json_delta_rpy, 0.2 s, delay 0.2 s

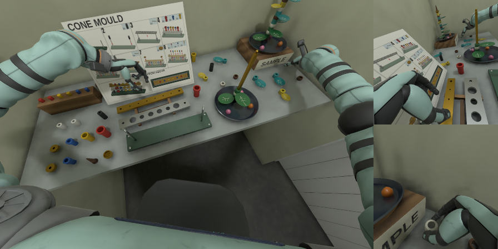R 795 -428 36, 55 31 -78, 49 -87 0, 12, tips 12 21 105, 13 56 106, 6 36 62. L 503 222 130, -18 -38 -91, -91 42 0, 21, tips 13 -16 105, 13 -62 105, 5 -37 62. Base. Camera 182 9 465, 45 8 -89, 12 -99 -3

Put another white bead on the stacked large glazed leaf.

{"right": {"position": {"x": -20.1, "y": 30.4, "z": 36.4}, "rotation": {"roll": -0.3, "pitch": 1.6, "yaw": 9.7}, "grip": 0.00, "thumb": {"thumb_x": 0.0, "thumb_y": 1.5, "thumb_z": -0.5}, "index": {"index_x": 0.0, "index_y": -1.1, "index_z": -0.5}, "middle": {"middle_x": 0.0, "middle_y": 0.1, "middle_z": -1.3}}}
